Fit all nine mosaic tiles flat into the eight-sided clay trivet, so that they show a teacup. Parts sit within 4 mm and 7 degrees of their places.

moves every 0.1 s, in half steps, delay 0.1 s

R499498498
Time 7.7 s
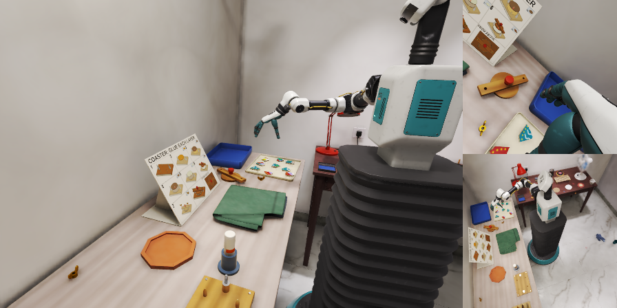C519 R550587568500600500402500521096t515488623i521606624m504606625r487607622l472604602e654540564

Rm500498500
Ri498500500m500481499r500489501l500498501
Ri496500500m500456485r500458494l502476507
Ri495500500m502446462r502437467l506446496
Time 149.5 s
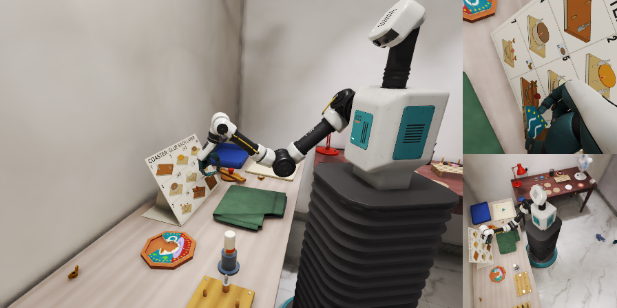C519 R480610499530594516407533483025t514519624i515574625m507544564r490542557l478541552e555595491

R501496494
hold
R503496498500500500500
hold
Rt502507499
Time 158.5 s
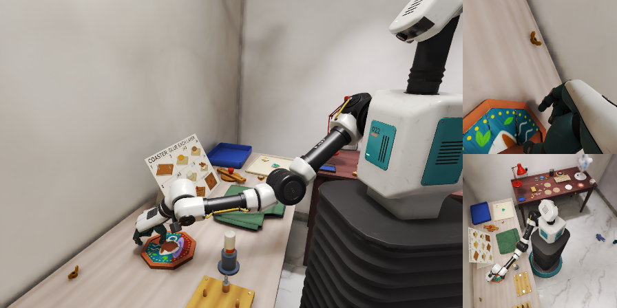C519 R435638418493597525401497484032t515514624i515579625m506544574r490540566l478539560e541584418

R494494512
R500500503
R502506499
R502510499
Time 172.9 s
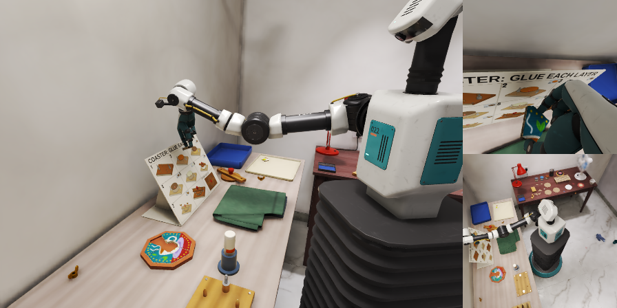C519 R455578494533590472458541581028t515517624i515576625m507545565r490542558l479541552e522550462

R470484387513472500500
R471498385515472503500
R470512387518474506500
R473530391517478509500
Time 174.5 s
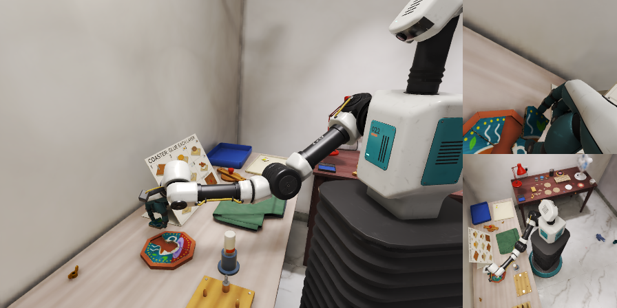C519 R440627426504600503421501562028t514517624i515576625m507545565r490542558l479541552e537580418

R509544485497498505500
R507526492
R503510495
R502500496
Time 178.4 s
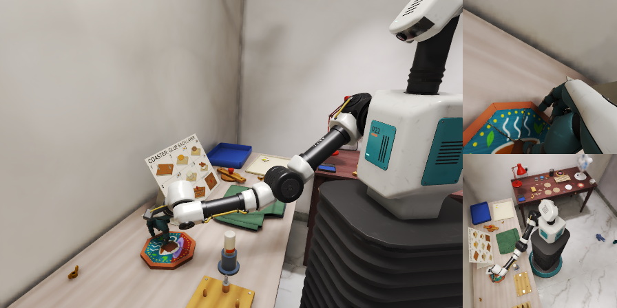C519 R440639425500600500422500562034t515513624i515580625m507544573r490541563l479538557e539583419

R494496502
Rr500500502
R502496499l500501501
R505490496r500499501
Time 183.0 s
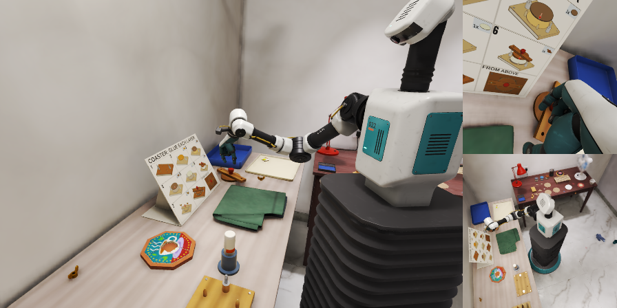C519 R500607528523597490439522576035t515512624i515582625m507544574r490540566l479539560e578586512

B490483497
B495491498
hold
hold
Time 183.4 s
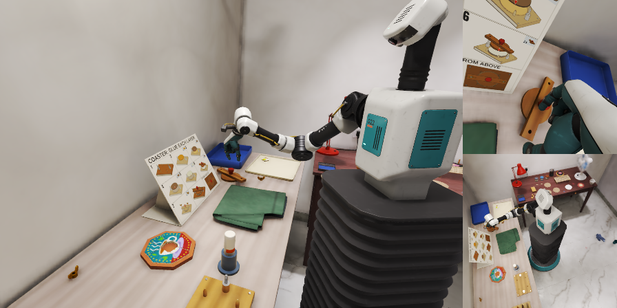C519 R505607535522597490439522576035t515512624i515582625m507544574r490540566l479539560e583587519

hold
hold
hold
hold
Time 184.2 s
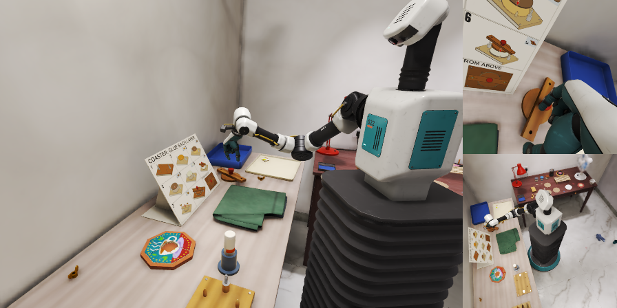C519 R504607534523597490439522576035t515512624i515582625m507544574r490540566l479539560e583586519

R496498511499498498500
R488498527498496497500
R483500549496496495500
R480502569496494495500
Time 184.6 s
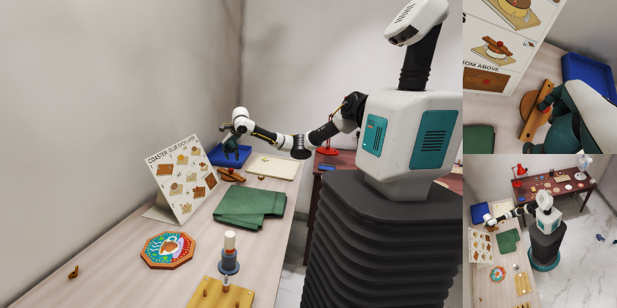C519 R502607538524596489438524575035t515512624i515582625m507544574r490540566l479539560e582585520

R485504591495496494500
R497504606495498494500
R515502613493504495500
R532500609498508497500
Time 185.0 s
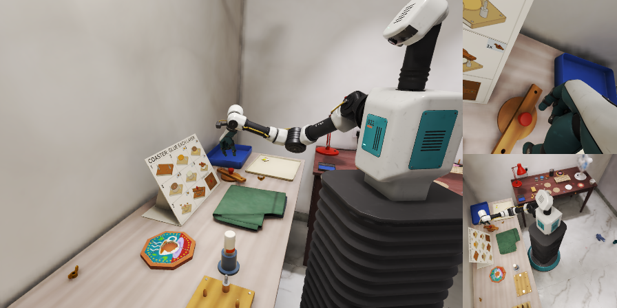C519 R500609558529594485438531572035t515512624i515582625m507544574r490540566l479539560e577578524

R550496603502516496500
R565494596506522495500
R573486587512526496500
R580482582516528495500
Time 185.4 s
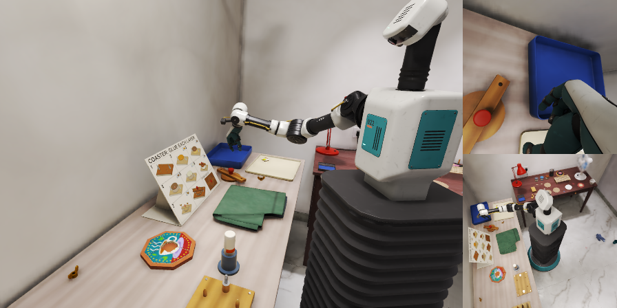C519 R511609579531594482449532580035t515512624i515582625m507544574r490540566l479539560e580570531

R582482578522526493500
R581490574527522489500
R572514573526508487500
R564540575519494488500
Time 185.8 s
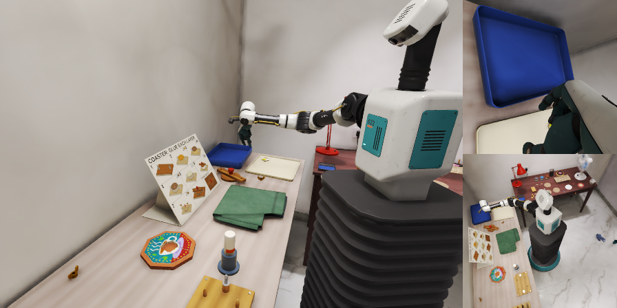C519 R525607594533594490463522590035t515512624i515582625m507544574r490540566l479539560e592561540

R560560570513486490500
R559568566509482493500
R564568559510482497500
R570562557510484503500
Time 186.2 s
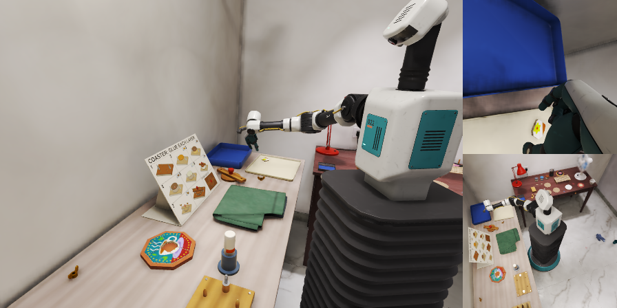C519 R539620612540591504457516589035t515512624i515582625m507544574r490540566l479539560e596561540

R570550554508486507500
R567538549506488511500
R560528542504490515500
R554518537502490519500
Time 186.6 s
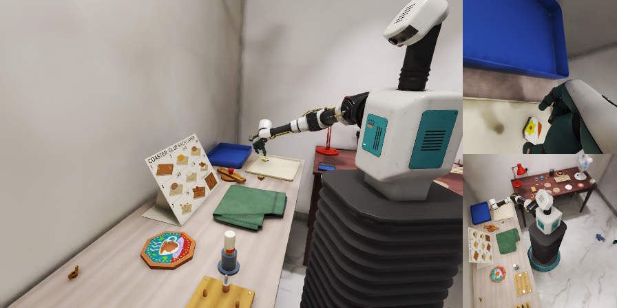C519 R552630622536593511449510585035t515512624i515582625m507544574r490540566l479539560e604558542

R546514533502492519500
R537512527504494518500
R525510516503496513500
R512506503
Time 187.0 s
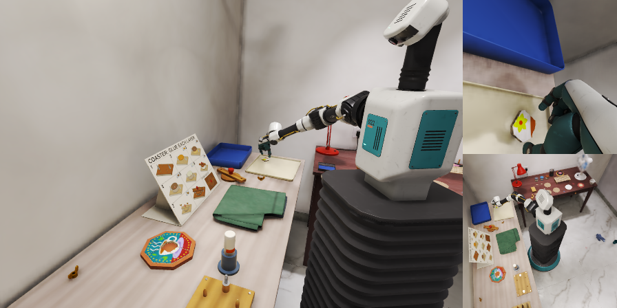C519 R560635630524596514443502582035t515512624i515582625m507544574r490540566l479539560e609555544

R503500495
R501498492
hold
hold
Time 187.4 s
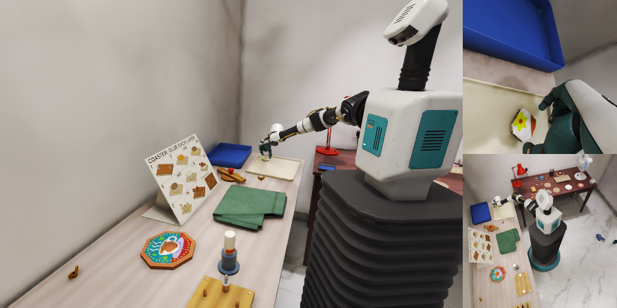C519 R561637632521597515442500582035t515512624i515582625m507544574r490540566l479539560e609557543

hold
hold
R501502492
R499512488
R497516487
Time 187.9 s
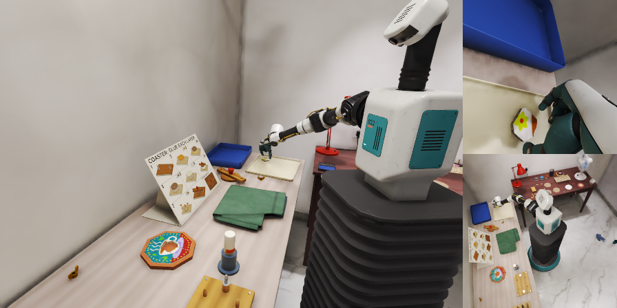C519 R562637632521597515442500582035t515512624i515582625m507544574r490540566l479539560e609558543

R500512490
R501506492
R502502493
hold
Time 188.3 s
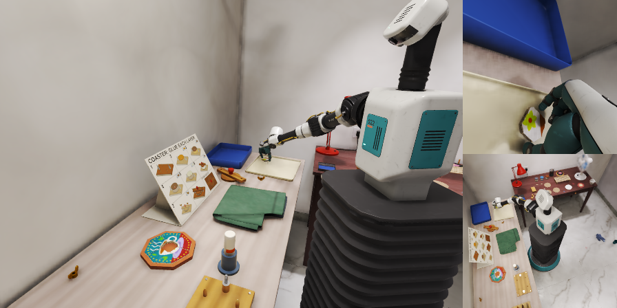C519 R561641631521597515442500582035t515512624i515582625m507544574r490540566l479539560e607564541

hold
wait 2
Ri501500500
R503492490
R501492489
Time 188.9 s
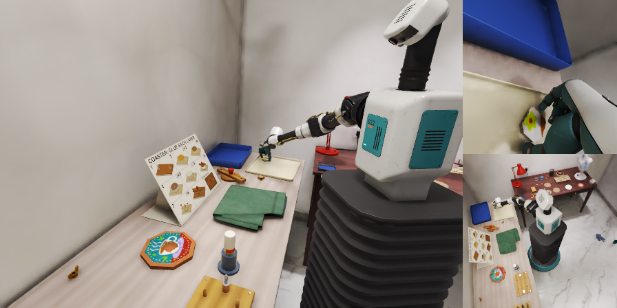C519 R561642631521597515443500582036t515512624i515582625m507544574r490540566l479539560e607564540

Ri500499500
R502492493501498502500
hold
hold
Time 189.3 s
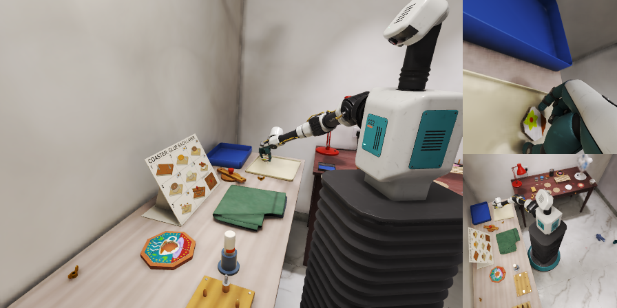C519 R561641630521597515442500581035t515512624i515581625m507544574r490540566l479539560e608563541

Rt500505500i500495500
hold
Rt500505500i500495500
Rt500504500i500495500
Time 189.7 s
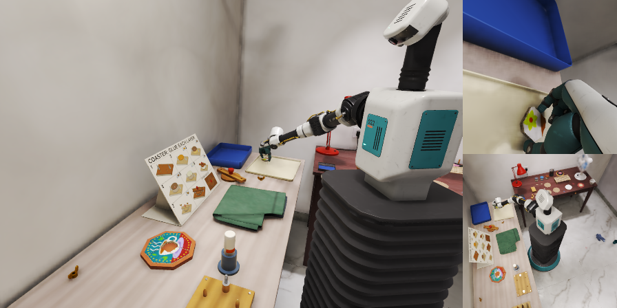C519 R561641630520597515442499581030t515515624i515578625m507544574r490540566l479539560e609563541

Rt500504500i500495500
Rt500499500i499500500
Rt500503500i500496500m500500499l500500499
Rt500507499i501493499m500500497r500500497l501500497
hold
Rt500508499i501492499m500500497r500500497l501500497
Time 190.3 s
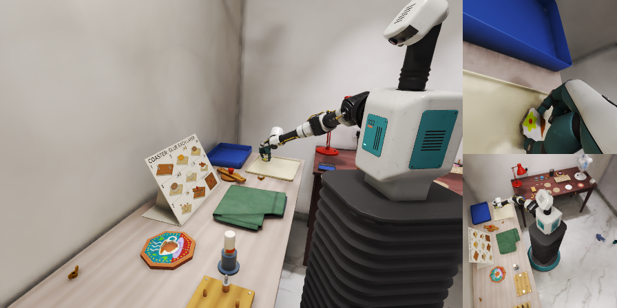C519 R561641630520597515442499581026t515518624i515574626m507544573r490540565l479539559e609563541

Rm500500497r500500497l500500498
Rm500500497l500500498
Rm500500497r500500497l500501498
hold
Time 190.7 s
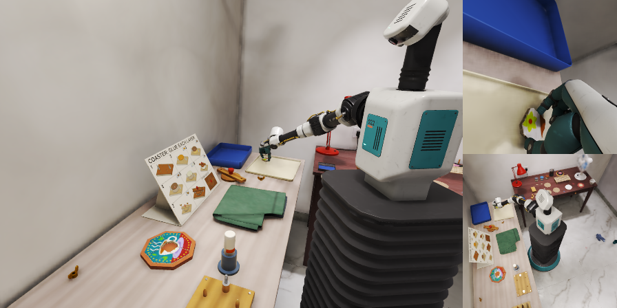C519 R561641630520597515442499581025t515518624i515573626m507544569r490540561l479539555e609563541

R501490494t501508499m500500497r500501498l500501498
R498482491499500498500
R490470480496502495500
R479458466494504492500m500501499r500501499l500501499
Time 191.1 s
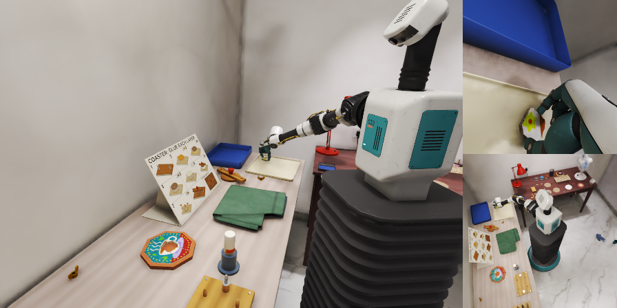C519 R560640630521597514442501581025t515518624i515573626m507544565r490541559l478541553e609561542

R457446455493504488500
R435440446493504485500
R420434443496498485500
R420432443501492489500
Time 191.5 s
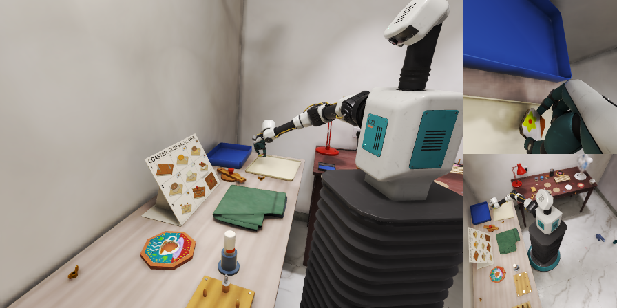C519 R550630621530595509444509583025t515518624i515573626m507545564r490542558l478542552e607551545

R423432441505486491500
R424434435507482492500
R426442425508476494500
R432454416507472492500
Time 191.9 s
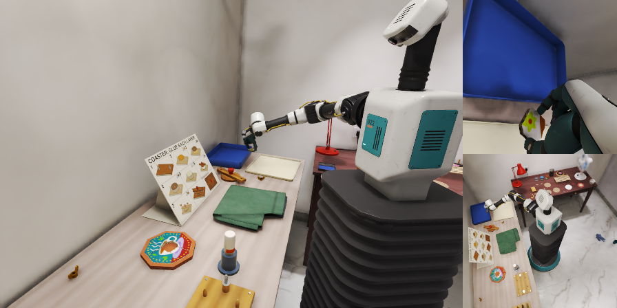C519 R533617610535592516436510577025t515518624i515573626m507545564r490542558l478542552e602548545

R442466406505470491500
R446480398505470491500
R453490392504468489500
R459498390499470488500
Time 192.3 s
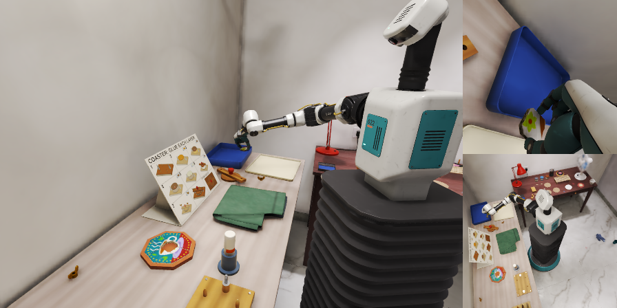C519 R520612591536589529422511562025t515518624i515573626m507545564r490542558l478542552e601553544

R463502392496470488500
R464506389494470489500
R464504389494472489500
R462502390491472489500
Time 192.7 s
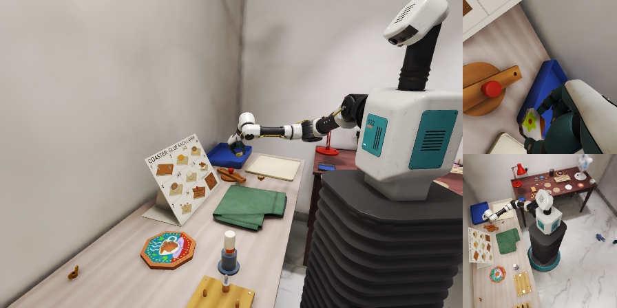C519 R512613569536587534412519543025t515518624i515573626m507545564r490542558l478542552e597570536

R461498391490472490500
R461494391491470492500
R459490390491470492500
R458486391489470493500
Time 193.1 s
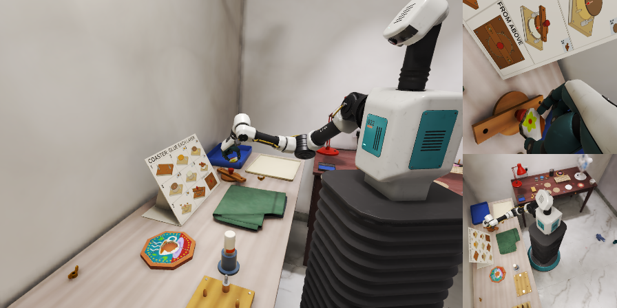C519 R505613549535587536407527525025t515518624i515573626m507545564r490542558l478542552e587586522

R459482395489470496500
R459480395489468496500
R459478395490468497500
R459474392490468497500
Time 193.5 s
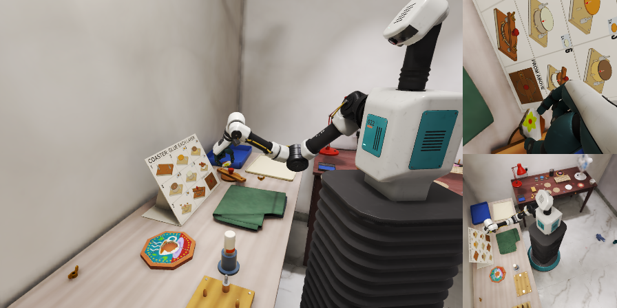C519 R494609525529588537405532499025t515518624i515573626m507545564r490542558l478542552e574593505

R460472394492468499500
R460472394490466500500
R460474394491466502500
R461474398492466503500
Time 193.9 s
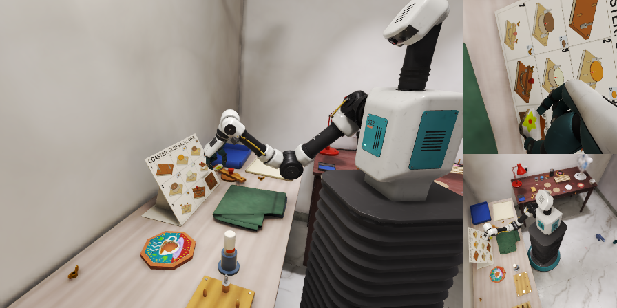C519 R485605503521591537408531475025t515518624i515573626m507545564r490542558l478542552e562595487

R459476395492466503500
R459478395494466505500
R459484395492466506500
R459490395493466508500
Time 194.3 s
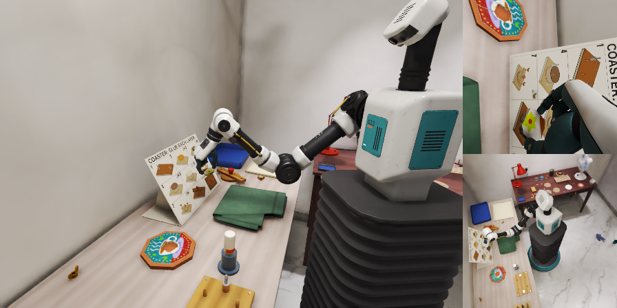C519 R476601485511592536415528455025t515518624i515573626m507545564r490542558l478542552e554592470

R460498397493468508500
R459504395492470509500
R460512397492474509500
R460520397492474509500
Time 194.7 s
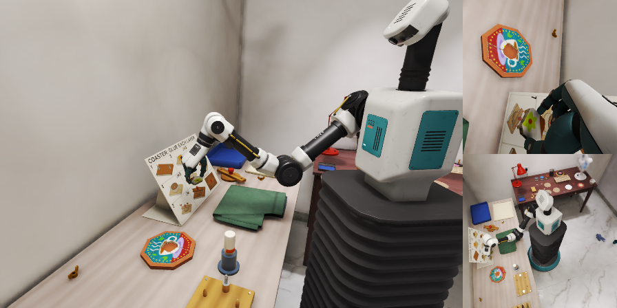C519 R467601463498594533427521435025t515518624i515573626m507545564r490542558l478542552e551588457

R465532400492476509500
R468540401492478509500
R473548404492482509500
R476556407490484510500
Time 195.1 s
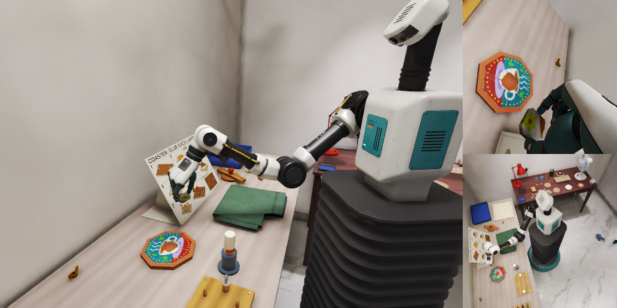C519 R457609440487596526440513421025t515518624i515573626m507545564r490542558l478542552e550585446

R482566415489488509500
R488574420489490509500
R495574435491494507500
R502570450492496503500
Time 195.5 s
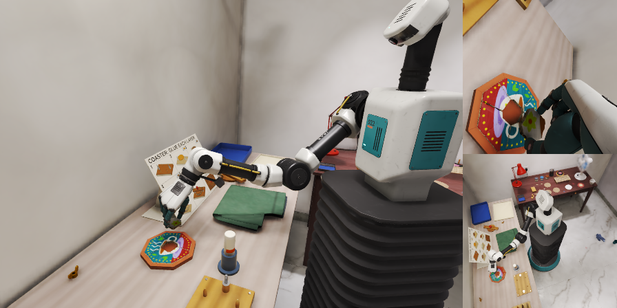C519 R453623422479596517446504416025t515518624i515573626m507545564r490542558l478542552e551584440

R503556468494498502500
R504536482
R502520493
R503508498
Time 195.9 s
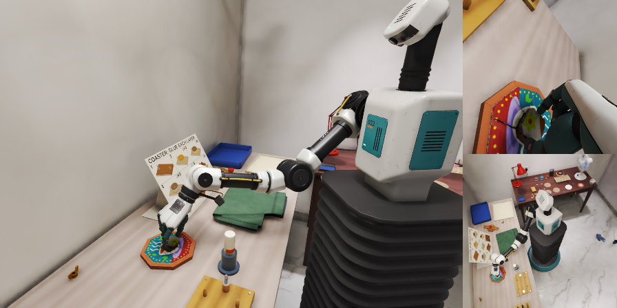C519 R453634416478597514447500415025t515518624i515573626m507545564r490542558l478542552e552584438

hold
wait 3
R501498502
R502498503
hold
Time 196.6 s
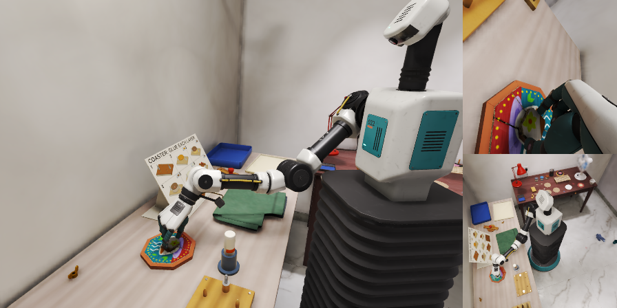C519 R453635416478597514447500415025t515518624i515573626m507545564r490542558l478542552e552584438

hold
R502498499
hold
hold
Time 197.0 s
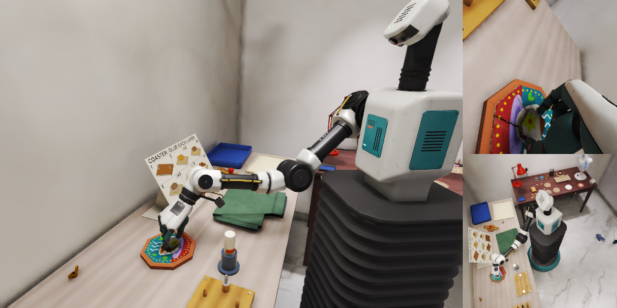C519 R453636417478597514447500415025t515518624i515573626m507545564r490542558l478542552e552584439

R497496500
R493496501500502500500
R491498502
R491502502
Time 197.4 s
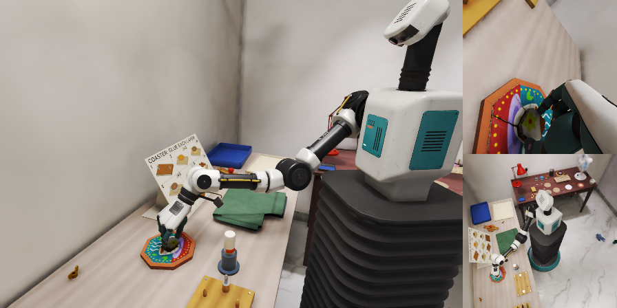C519 R452636417478597514447500415025t515518624i515573626m507545564r490542558l478542552e551583439

R494504499
R499506498
R502506499
hold
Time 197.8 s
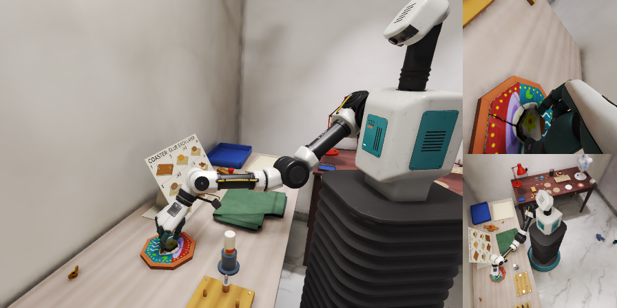C519 R450637417478597514447500415025t515518624i515573626m507545564r490542558l478542552e550582439

hold
hold
R503498500500502500500
hold
R502500499
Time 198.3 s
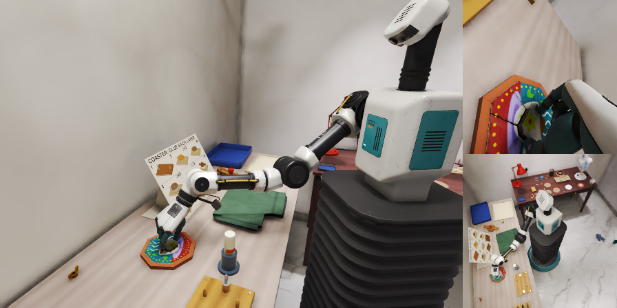C519 R450638418479597514446500416025t515518624i515573626m507545564r490542558l478542552e550582440

R502500499
R502500499
hold
hold
